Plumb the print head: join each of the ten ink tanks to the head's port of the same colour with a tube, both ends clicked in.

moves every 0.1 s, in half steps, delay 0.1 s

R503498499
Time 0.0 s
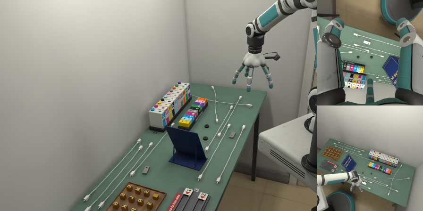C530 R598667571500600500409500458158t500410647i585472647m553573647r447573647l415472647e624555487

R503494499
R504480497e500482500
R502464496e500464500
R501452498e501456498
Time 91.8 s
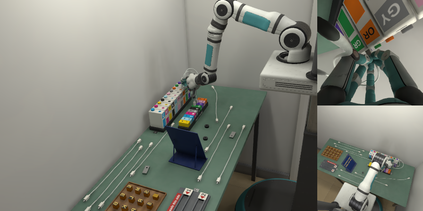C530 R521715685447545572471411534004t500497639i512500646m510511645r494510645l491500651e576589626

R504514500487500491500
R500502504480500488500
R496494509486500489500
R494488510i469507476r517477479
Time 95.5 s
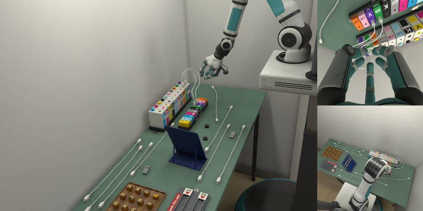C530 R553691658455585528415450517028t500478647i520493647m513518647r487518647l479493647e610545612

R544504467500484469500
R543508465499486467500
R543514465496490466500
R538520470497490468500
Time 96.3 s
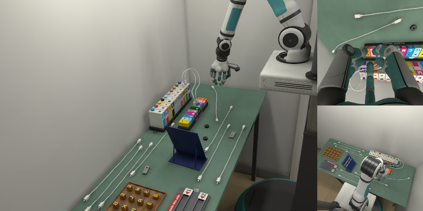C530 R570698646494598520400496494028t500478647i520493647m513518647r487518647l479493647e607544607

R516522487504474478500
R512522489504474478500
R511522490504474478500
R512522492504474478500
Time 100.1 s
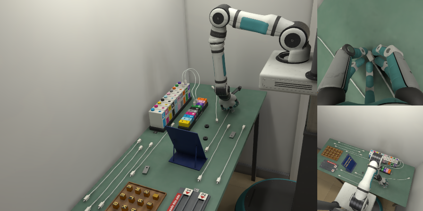C530 R589748655532577555462564433021t500478647i520493647m512512644r488512644l479493647e570597621

R505524502m502509504r498509504
R506522504t500502500i497501499m500510505r499510505l502501500
R507520505t500506500i494502499m498508505r501508505l505502500
Rm498508506r502508506
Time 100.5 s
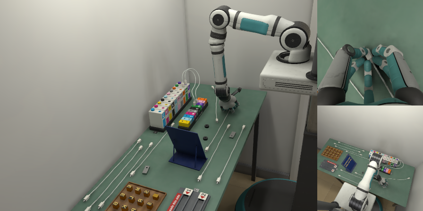C530 R589749654531578554461563432014t500479647i519493647m512505641r489505641l480493647e569599621

Rt500501500i495502500m497508505r502507505l506502500
Ri494503499m501512505r499511505l506502499
Ri494504499l507503499
Ri493504499l508504499
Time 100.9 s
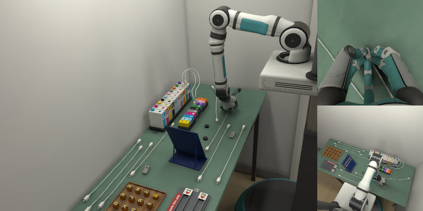C530 R589749655531578555462563433011t500479648i516493648m510503642r491503642l483493648e569599621

Ri492504498r498512505l508504498
Ri491505498l509505498
Ri490506499l511506500
Ri493505498l511506499
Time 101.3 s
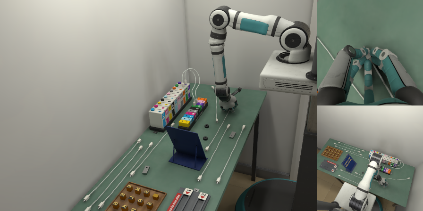C530 R589749655531578555462563433012t500480648i513493650m510504642r491504642l487493650e569599621

Rt500507497i489507493m497505502r503505502l511507492
R506520504t500512494i480509486m492498497r507498497l518510484
Rt500516492i474511481m489493493r511493493l525512479
R506516504l524512481
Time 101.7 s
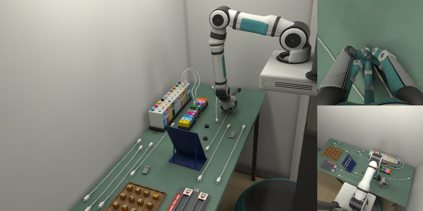C530 R589749655531577555462564433009t500483646i513493650m510504642r491504642l489493650e569599621

R506506504t500512493i477510484m490496495r509496495l522511484
R506490504t500508496i483508489m493500499r506500499l516509489
R506468504t500506497m494500499r505500499l516508490
R503446501t500504498i482507489m494497497r506497497l517507489
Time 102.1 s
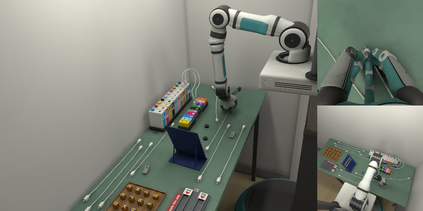C530 R590747655532577555462563433007t500488644i512496649m509507643r492507643l488496649e570598621

R502436499t500504498i481506488m493495496r507495496l519506488
R502442499t500505498i480506487m492494495r508494495l520507487
R502466499t500505497i479507486m491493494r508493494l521507486
R503488501t500506497i477507485m491492493r509492493l522507485
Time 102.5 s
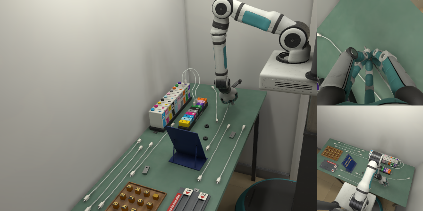C530 R590735655531577555462564433006t500489643i512496649m509508644r491507643l488496649e573586619

R503498501t500506496i476507484m490491492r510491492l524508484
Rt500507496i475508483m489490492r510490492l525508483
hold
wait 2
R502502499
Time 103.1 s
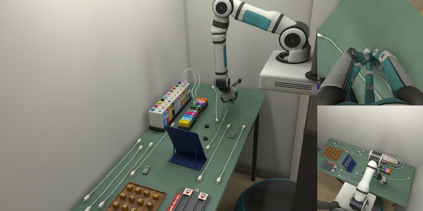C530 R590735655532577555462564433005t500492642i512496649m509507644r492507643l488496649e573585619

hold
hold
hold
R524484504500502500500
R548472507499506503500
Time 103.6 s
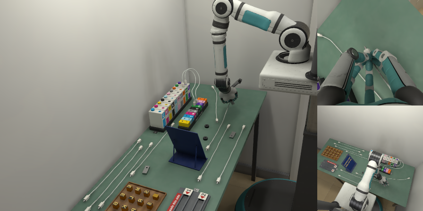C530 R590735655532577555462564433004t500492641i512496649m509507644r492507643l488496649e573585619

R561474510496518504500
R564480512492528506500
R563486513490532507500
R559488511493534508500
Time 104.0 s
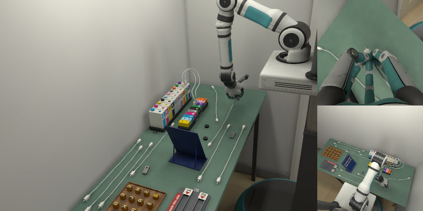C530 R601730657536580548452560436004t500492641i512496649m509507644r492507643l488496649e581578625

R556490510496534509500
R554490509494532510500
R554490509494532510500
R554490509496534509500
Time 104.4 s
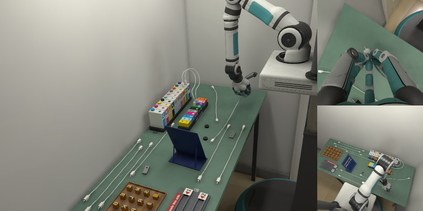C530 R614728659541585534433553448004t500492641i512496649m509507644r492507643l488496649e592573633

R551492508496534511500
R549492509496532511500
R549492509498532510500
R548492507499532512500
